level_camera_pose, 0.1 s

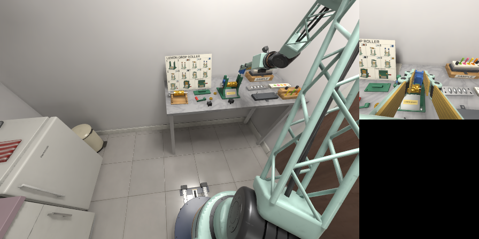R 497 474 927, -11 59 80, 99 8 8, 29. Base. Camera 742, 0 76 65, 100 0 0
R624619482489559580599508508029 B500500500

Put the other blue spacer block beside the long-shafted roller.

R628620487490559580599502511019
